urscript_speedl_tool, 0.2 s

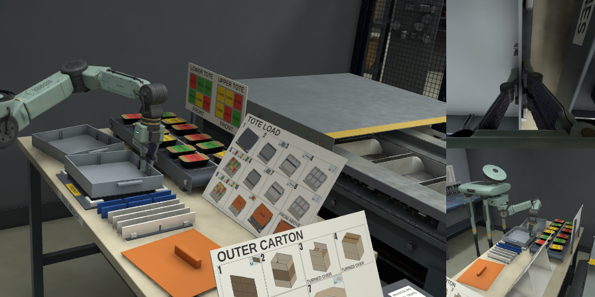R -194 683 1644, -5 100 -5, 83 7 55, 4. Base. Camera 1549, 3 34 94, 100 -9 0

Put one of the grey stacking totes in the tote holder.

speedl(in_tool([0.000, 0.014, 0.006, -0.09, 0.03, 0.00]), a=5)
rq_move(255)
set_base([0.000, 0.000, 0.00])
